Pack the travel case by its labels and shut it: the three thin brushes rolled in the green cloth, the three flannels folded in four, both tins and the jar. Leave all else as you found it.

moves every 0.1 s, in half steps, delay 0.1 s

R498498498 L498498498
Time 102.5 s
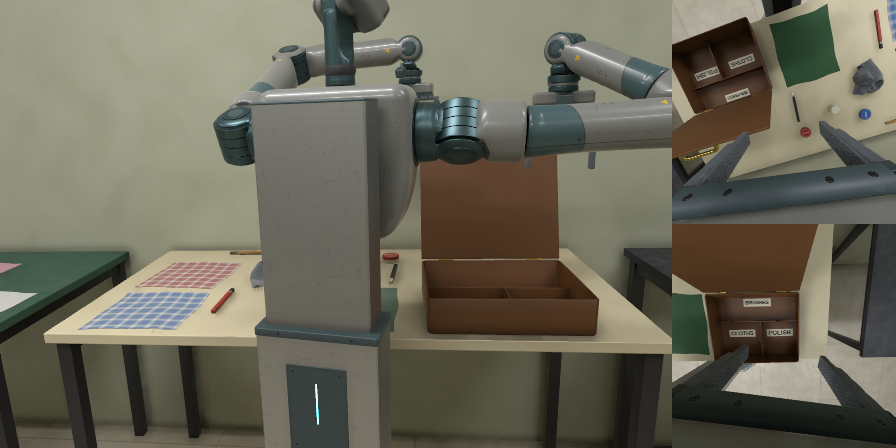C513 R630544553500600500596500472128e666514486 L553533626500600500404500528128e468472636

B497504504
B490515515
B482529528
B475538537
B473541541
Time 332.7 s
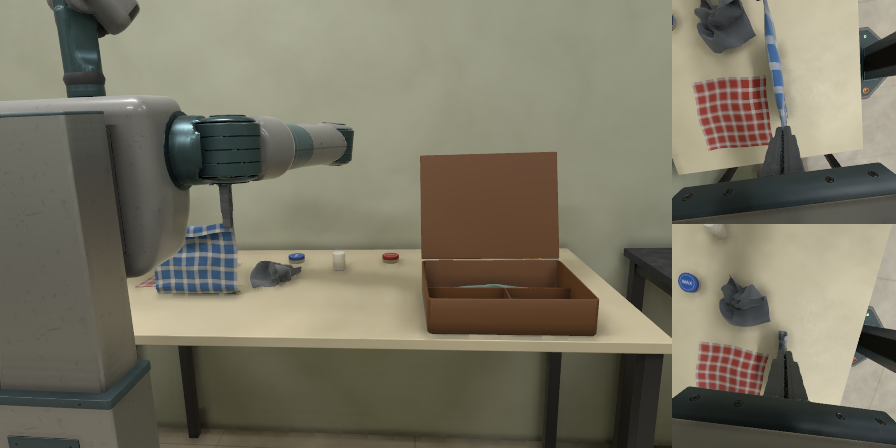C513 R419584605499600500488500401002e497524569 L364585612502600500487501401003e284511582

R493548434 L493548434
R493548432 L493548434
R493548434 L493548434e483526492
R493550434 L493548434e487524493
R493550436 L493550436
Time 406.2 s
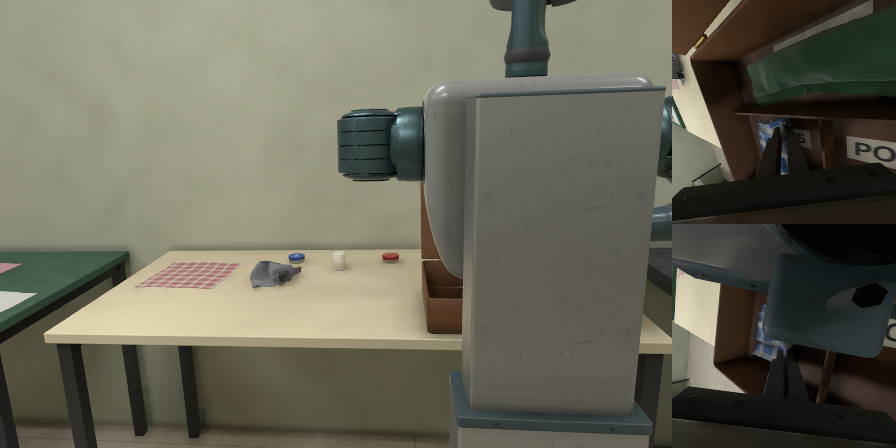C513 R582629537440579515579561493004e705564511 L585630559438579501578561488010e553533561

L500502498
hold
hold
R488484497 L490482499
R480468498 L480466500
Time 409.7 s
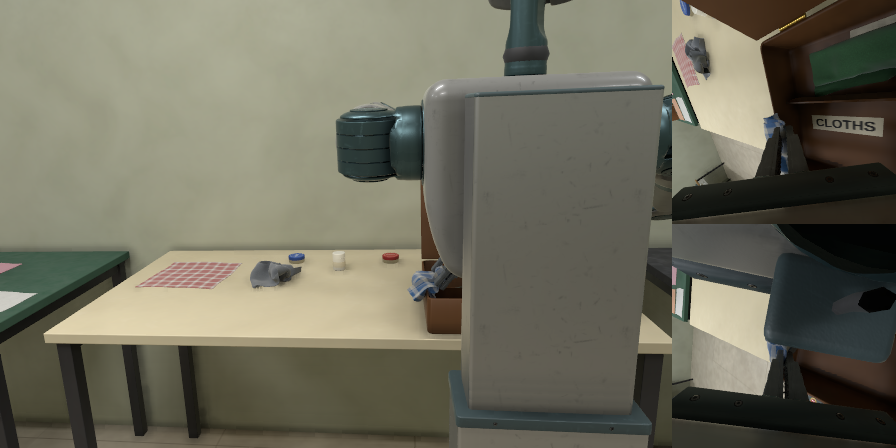C513 R558610540440579514579561492004e681558534 L560610562438579500578561487010e527515569

R514510496 L514510496
hold
L500500498502500500500
hold
hold
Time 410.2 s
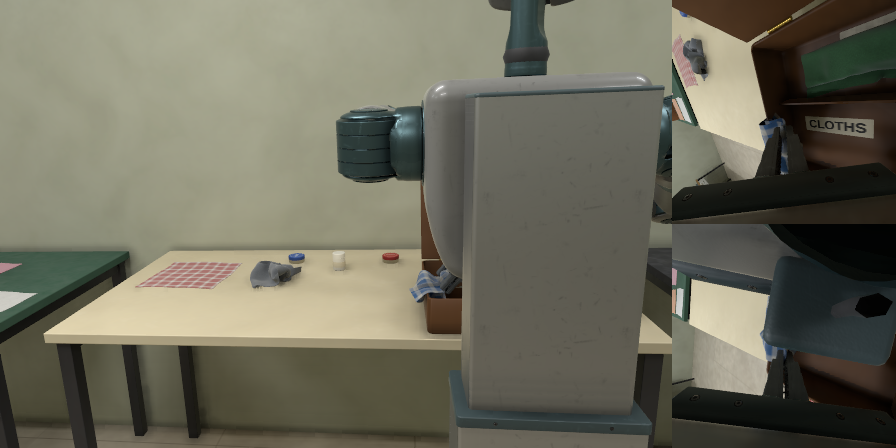C513 R560612540440578514578562492004e685559531 L563612561438579500578561488010e531517568

hold
hold
hold
hold
hold
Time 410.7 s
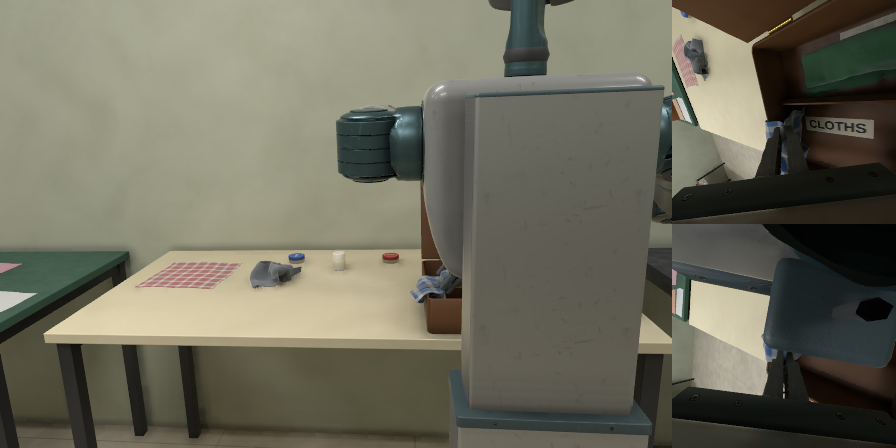C513 R560612540440579514578562492004e685559531 L563612561438578501578562488010e531517568

hold
hold
hold
hold
hold
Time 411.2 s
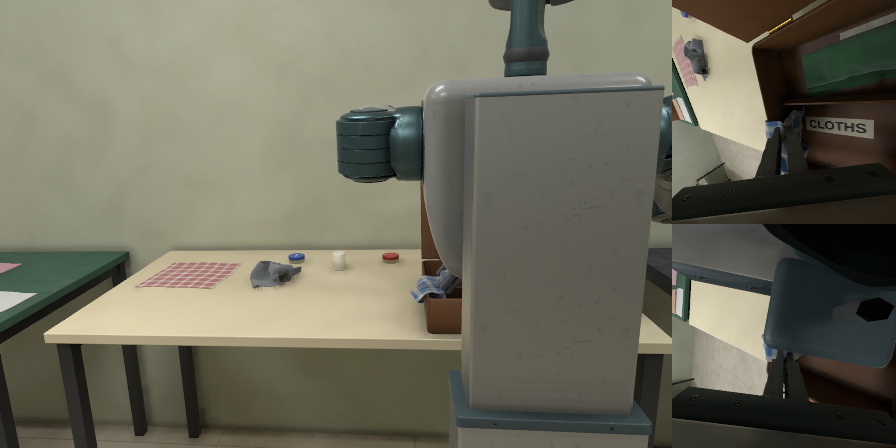C513 R560612540440579514578562492004e685559531 L563612561438578501578562488010e531517568

hold
R496482498500500498500e495482513 L496482498500500498500
R494464499502500496500e487466524 L494464499499500494500
R492446501501500492500 L490446499499500492500
R488436499499500490500 L488436499497500490500
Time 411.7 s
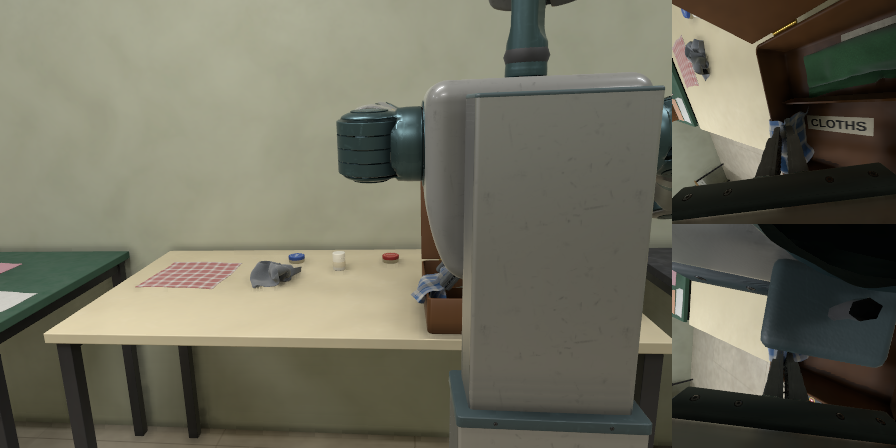C513 R560607540441580515580560492004e683555534 L562607562440580501579560488010e528513569

R484428502499500488500 L484430500497500490500
R480424502499500488500 L480426502497498488500
R472426501500500486500 L472428501499498488500
R464430502500500486500 L464430502498498486500
R452440503498500486500 L452438503498500486500
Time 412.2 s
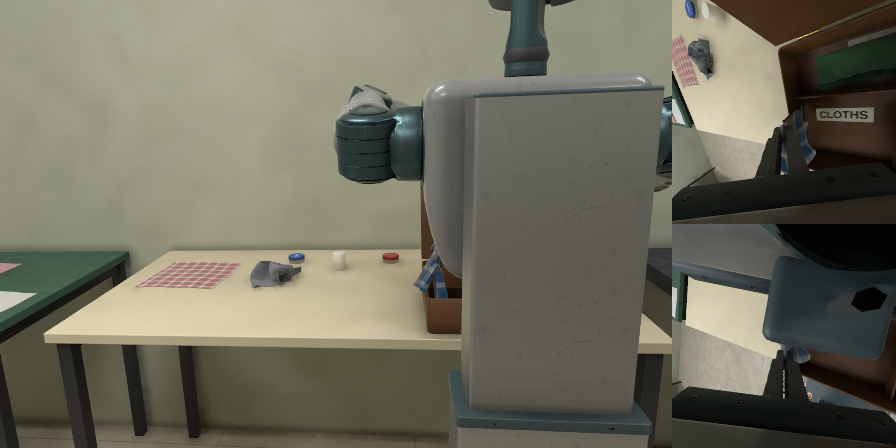C513 R556594541448584514584553492004e676544542 L559594562446584499584553487010e519504569

R444450506498502486500 L442448504498500486500
R434466507499500488500 L434466505497500490500
R426482506499500490500 L426482508497500492500
R422494507499500492500 L422494509499498494500
R422502509 L422504509499500494500
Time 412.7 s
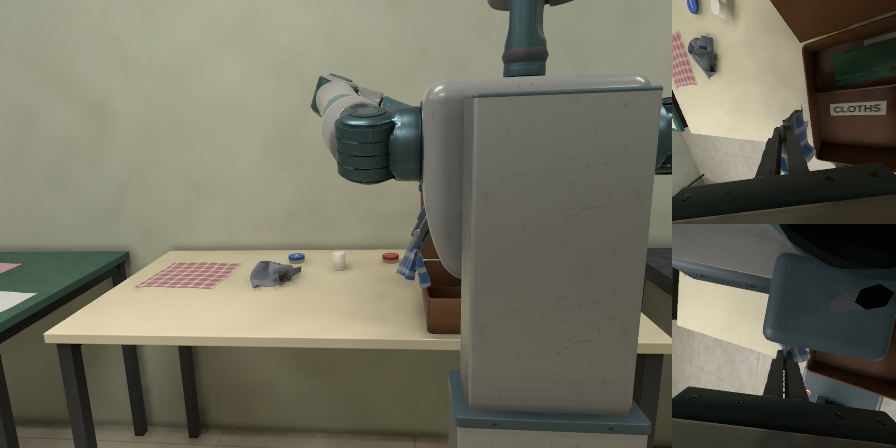C513 R543586542456589513589545491004e657533551 L546586564454589498588545486010e499497567

R430518508 L428518506500500498500
R440534505 L440534505
R460550502502500504500e470540497 L460550502501500506500
R480558500503500508500e497548492 L480558500501500508500
R498558498501500512500 L496560498501500510500
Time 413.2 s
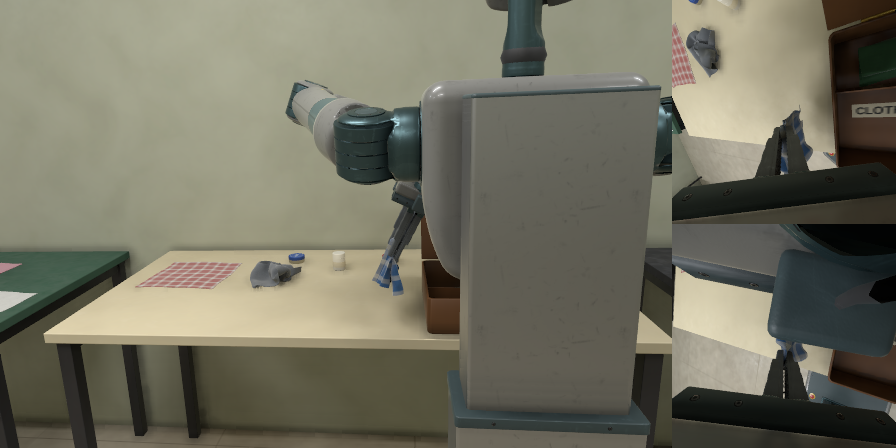C513 R529594544456589513589545491004e641537553 L532594565454589497588545487010e485502565

R508554497501500512500 L508554497503500510500e538530514
R512546497501500512500 L514546496503500510500e544526513
R513538494503500510500 L516536496503502510500e546526513
R513530494503500508500 L513530494e539526510
R511522495501500506500 L511522495501500506500e527520507
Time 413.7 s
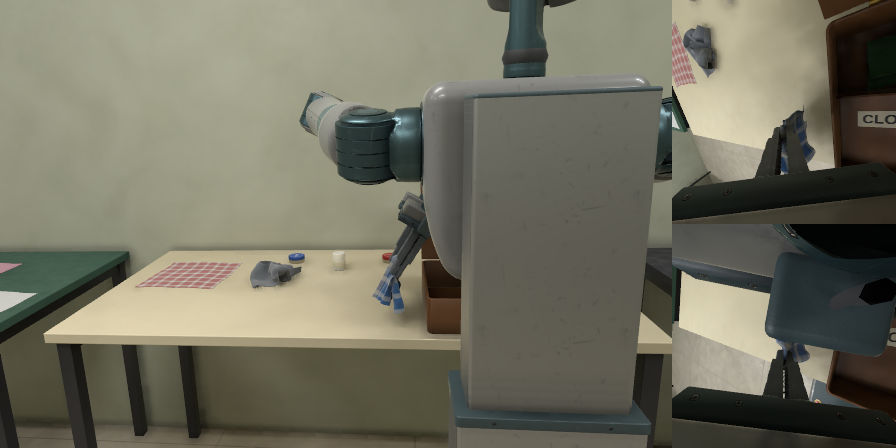C513 R531603544450585514585551491004e647546550 L534603565448585499585551487010e492507567

R510516497 L508514497
hold
hold
hold
hold
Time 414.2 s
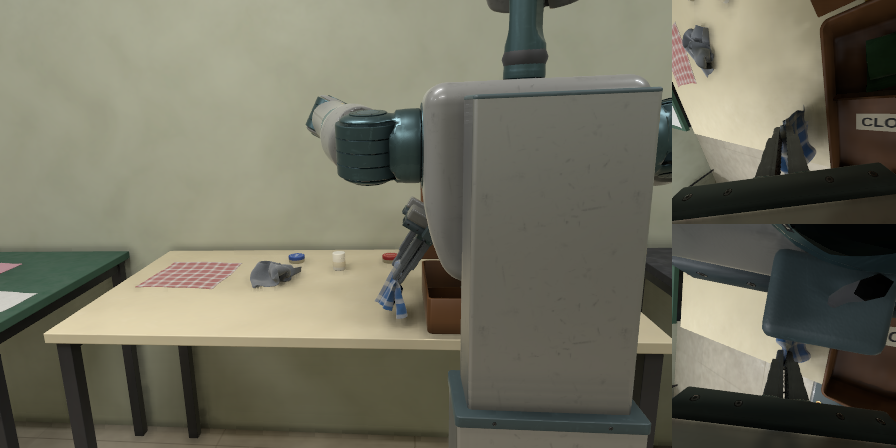C513 R533606544448584514584553491004e650550549 L535605565446584499584553487010e496509568

hold
R502498498 L504498498
R504498498
L504498496
hold
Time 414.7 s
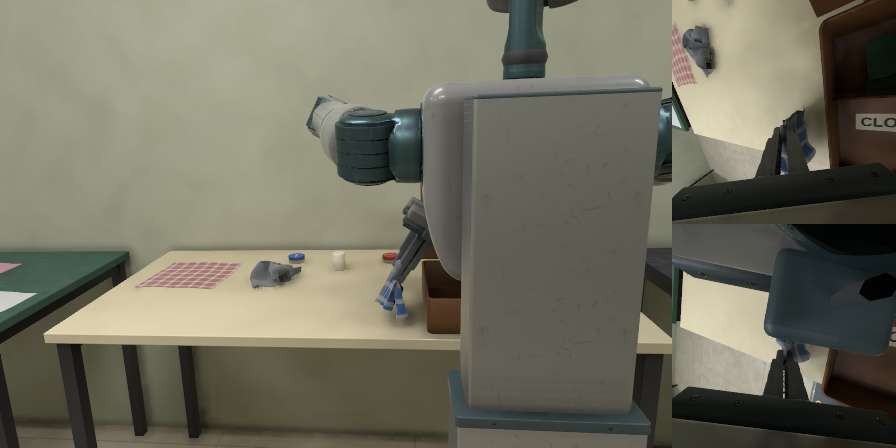C513 R533606544448584514584553491004e650550549 L535605565446584499584553487010e496509568

hold
hold
hold
hold
R512500497500500502500 L512500497500500502500
R523500493500500504500 L524502495502502504500
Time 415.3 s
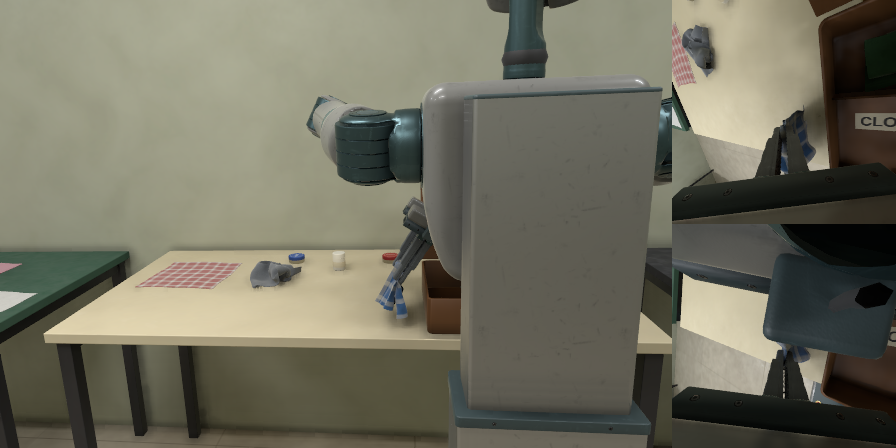C513 R533606543448584514584553491004e651550548 L535605565446584499584553487010e496509568

R535502492501500506500 L538502494503502506500
R545502491501498508500 L546504493503502508500
R549504491501498508500 L549504493501500508500
R551504492501500510500 L551504490501500508500
R551504490501500508500 L553504492501500506500
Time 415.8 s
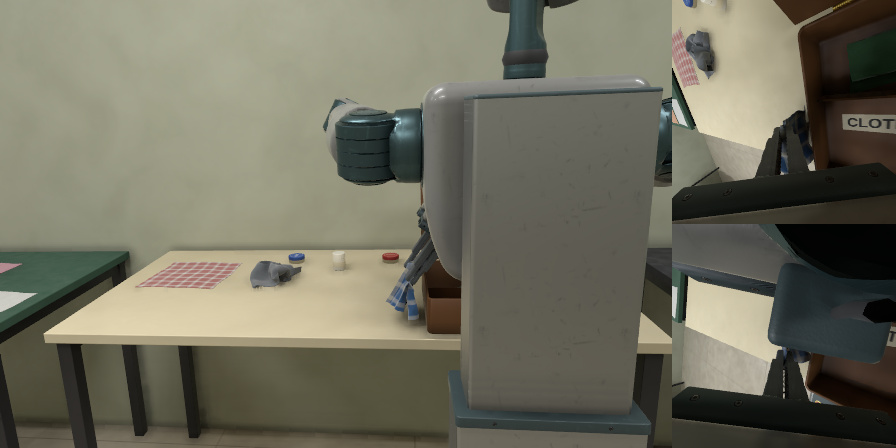C513 R541606542444582514582557492004e660552545 L544607564442582500581557487010e506511569

R553504490501500506500 L553504490501500506500
R553504490501500506500 L553504490503500506500
R551508490 L553506492
R549514493500500504500e563500467 L551512492
R547520493 L549518491500502502500
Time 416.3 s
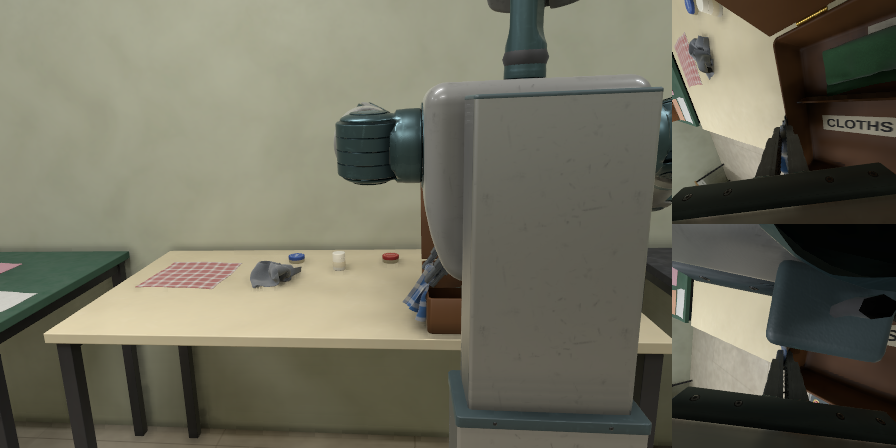C513 R553608541440579515579561492004e677555538 L556608563439579501578561488010e523515569

R544526493 L541526491
R539530492 L537530492
R531530493 L530532495
R524530495 L524530495
R516528496 L518528496
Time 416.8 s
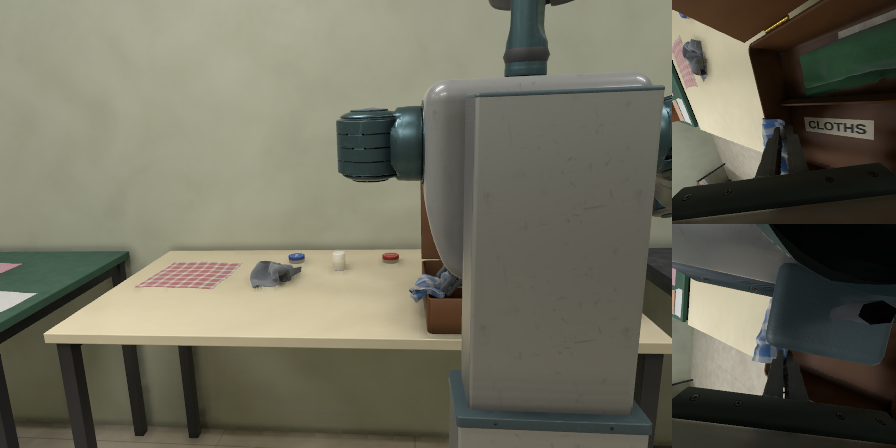C513 R561614540440579515579561492004e685556532 L564614561438578501578562487010e531520568

R512526497 L512526497
R508522497 L508522497
R506518497 L506518497
hold
R500504498
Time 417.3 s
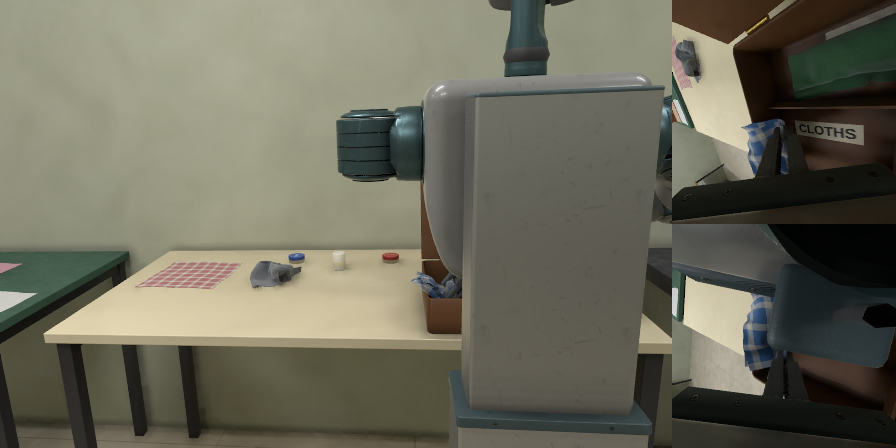C513 R564619539440579515579561492004e688559529 L566619561438579501578561487010e534524568

hold
hold
hold
hold
hold
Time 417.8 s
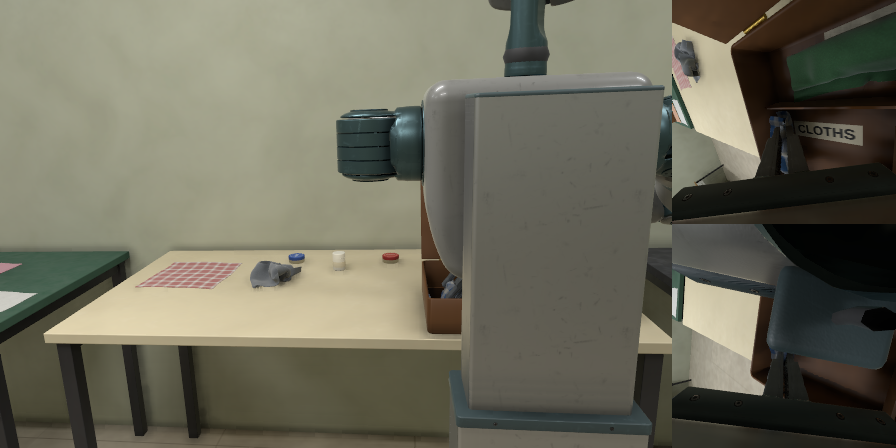C513 R564619539440579515579561492004e688560529 L566619561438579501578561487010e534525567

L496498500
R496498498
hold
hold
hold
hold
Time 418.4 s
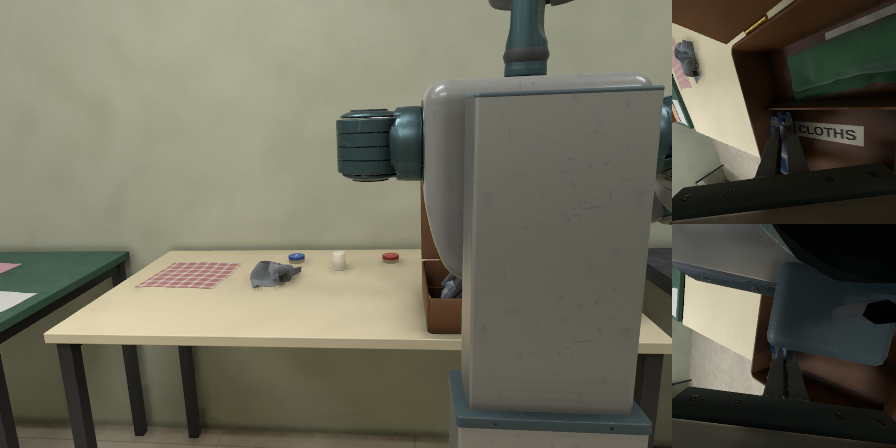C513 R563619540440579515579561492004e688560529 L566619561438579501578561487010e534525567

R508504495 L506502495
R515508494 L515506494500498500500
R525512493502498502500 L525512493
R532512495 L532514495
R536516494 L533514492
R536516494500500500500 L535514492
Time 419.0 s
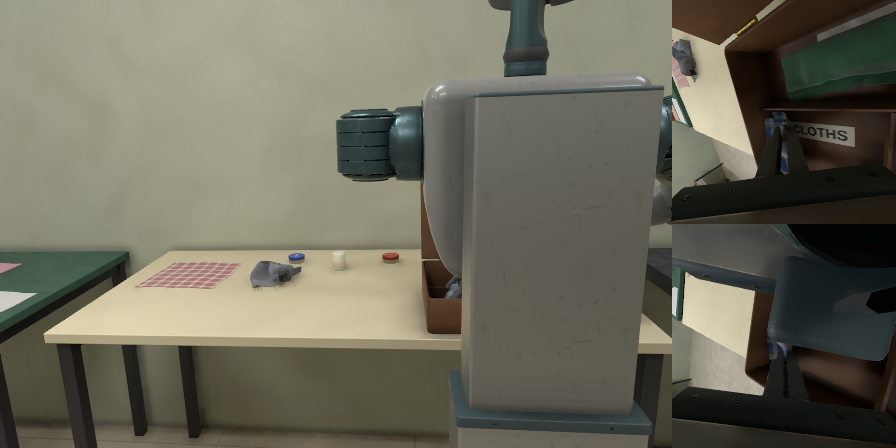C513 R567621539440578515578562493004e692560526 L570621561438578500578562488010e538527567

R535518492 L535516492
R536518494 L535518492
R536516494 L536518494
R534516494 L534516494
R530516495e526488483 L530514495
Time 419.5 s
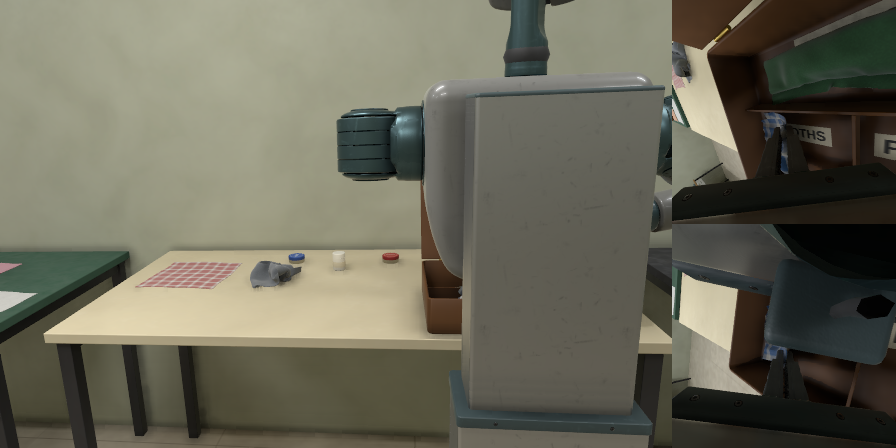C513 R576625538440578515578562493004e700559519 L579625559438578500578562488010e547532563

R525514493 L526514495
R522514496 L520514496
R516512496 L516514496
R512512497 L512512497
R510510497 L510510497
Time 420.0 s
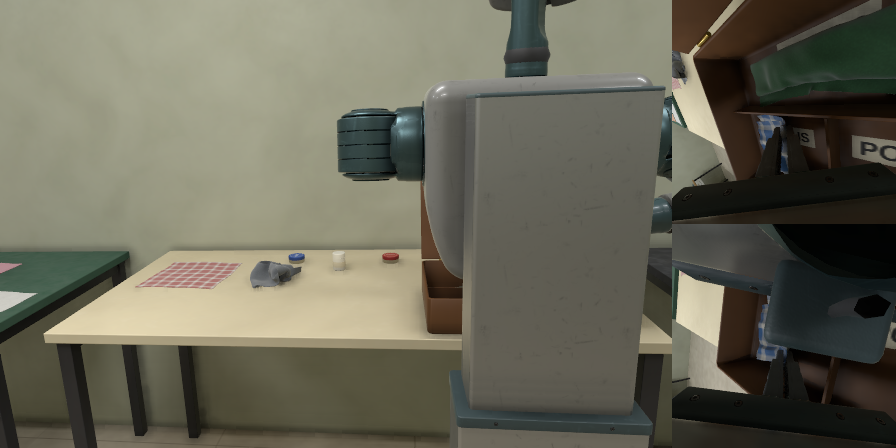C513 R581628537440578515578562493004e703558516 L583628559438578500578562488010e551534562

hold
hold
hold
hold
R498496498500500500515 L500494498500500500515
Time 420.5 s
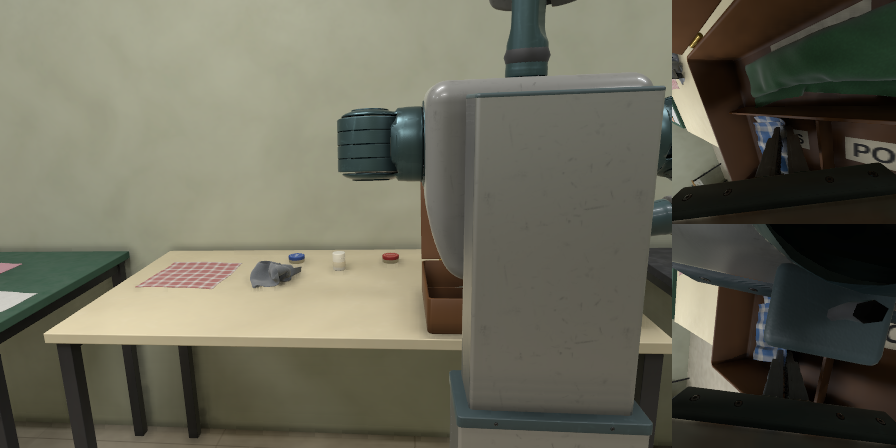C513 R582630537440578515578562493004e705559515 L585630559438579501578561488010e552535561

R500492498500500500524 L500490498500498500518
R506484497 L506484497
R511478495 L514478496
R521472494 L524472495
R530468495500500498500 L530468495
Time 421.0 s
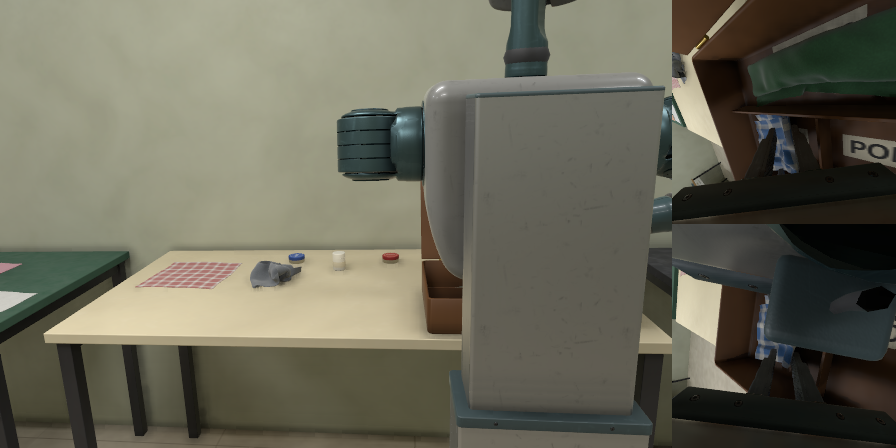C513 R584627537440578515578562493028e706557515 L587627559438579500578562488028e553534561

R536464494 L534464494
R535462492500500498505 L536460494500502498505
R532458495499500494500 L532456495499500492500
R523454493497500488497 L526452495499500488497
R518450496498502482500 L518450496498500484500
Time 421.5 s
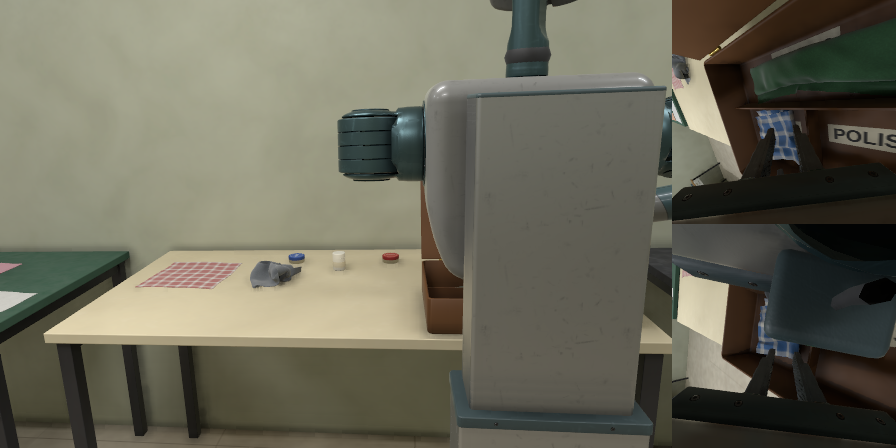C513 R591620536441579515580560493033e712550511 L594619558440580500579560488033e557530559

R510448497498502478500 L510450497498500480500
R498450498497500474500e463444562 L500452498495498474500
R488454499495500472500e442438579 L488454499495498472500
R480458500495500470500e427438587 L480456500495498470500
R478460500496502468500e419444585 L478458500497498470500
